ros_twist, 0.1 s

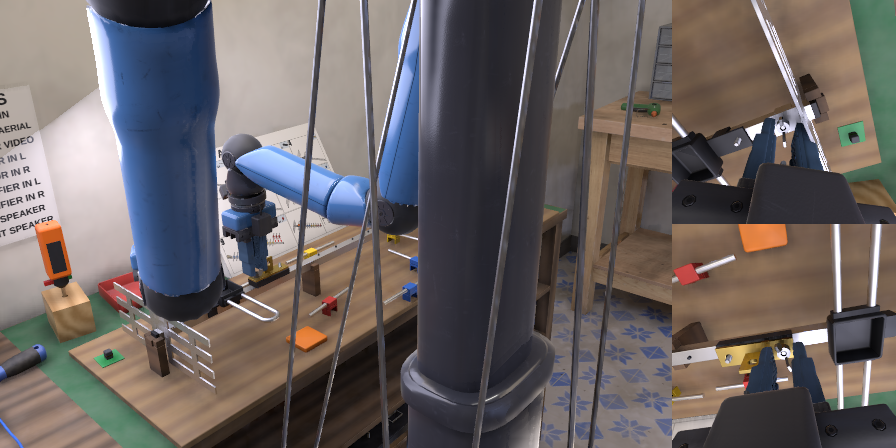R 470 -156 129, 0 0 -100, 0 100 0, 19. L 472 34 118, 0 0 -100, 55 83 0, 19. Base. Camera -421 512 666, 65 -65 -38, -72 -69 -4

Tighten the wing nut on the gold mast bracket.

right_twist: {linear: {x: -0.006, y: -0.001, z: 0.002}, angular: {x: 0.00, y: 0.01, z: -0.04}}
right_gripper: {position: 0.007}
left_twist: {linear: {x: -0.008, y: 0.007, z: 0.002}, angular: {x: -0.02, y: -0.03, z: -0.04}}
left_gripper: {position: 0.007}
cmd_vel: {linear: {x: 0.000, y: 0.000}, angular: {z: 0.00}}
